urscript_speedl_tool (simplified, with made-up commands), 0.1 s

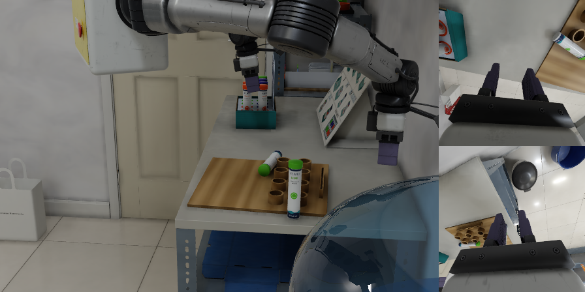R 354 456 1206, 0 100 0, -29 0 -96, 26. L 104 467 1864, 17 98 2, -5 3 -100, 45. Base. Camera 1528, 0 34 94, 100 0 0

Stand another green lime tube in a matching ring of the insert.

right: speedl(in_tool([0.000, 0.000, 0.000, 0.00, 0.00, 0.00]), a=5)
right: rq_move(186)
left: speedl(in_tool([0.046, 0.227, -0.001, 0.00, 0.00, 0.00]), a=5)
left: rq_move(134)
set_base([0.000, 0.000, 0.00])
